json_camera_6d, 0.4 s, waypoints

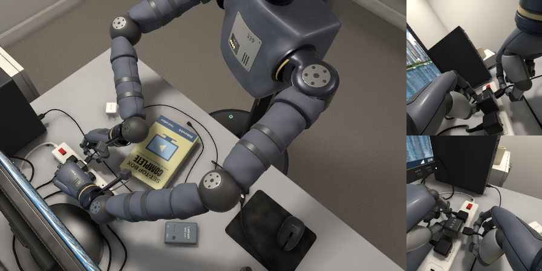R -343 72 1060, -36 73 58, -78 -58 24, 0, tips 17 41 104, 21 51 105, 6 45 63, -10 43 56, -22 42 51. L -388 103 1011, -43 1 90, 63 72 29, 0, tips 13 -37 125, 16 -56 125, 6 -43 74, -10 -40 66, -21 -39 59. Base. Camera 1028, 7 -47 -88
{"right": {"position": [-0.343, 0.072, 1.060], "rotation": [-0.516, 0.365, -0.775, -0.777, -0.580, 0.244], "gripper": 0.000, "thumb": [0.017, 0.041, 0.104], "index": [0.021, 0.051, 0.105], "middle": [0.006, 0.045, 0.063], "ring": [-0.010, 0.043, 0.056], "little": [-0.022, 0.042, 0.051]}, "left": {"position": [-0.388, 0.103, 1.011], "rotation": [0.643, -0.697, 0.317, 0.632, 0.717, 0.294], "gripper": 0.000, "thumb": [0.013, -0.037, 0.125], "index": [0.016, -0.056, 0.125], "middle": [0.006, -0.043, 0.074], "ring": [-0.010, -0.040, 0.066], "little": [-0.021, -0.039, 0.059]}, "base": [0.000, 0.000, 0.000]}

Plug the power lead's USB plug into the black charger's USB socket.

{"right": {"position": [-0.344, 0.076, 1.057], "rotation": [-0.512, 0.369, -0.776, -0.782, -0.575, 0.242], "gripper": 0.000, "thumb": [0.019, 0.050, 0.100], "index": [0.021, 0.043, 0.102], "middle": [0.006, 0.045, 0.064], "ring": [-0.010, 0.043, 0.056], "little": [-0.021, 0.041, 0.051]}, "left": {"position": [-0.386, 0.098, 1.016], "rotation": [0.650, -0.695, 0.307, 0.630, 0.719, 0.294], "gripper": 0.000, "thumb": [0.026, -0.041, 0.124], "index": [0.016, -0.053, 0.125], "middle": [0.006, -0.043, 0.074], "ring": [-0.010, -0.040, 0.067], "little": [-0.021, -0.039, 0.059]}, "base": [0.000, 0.000, 0.000]}
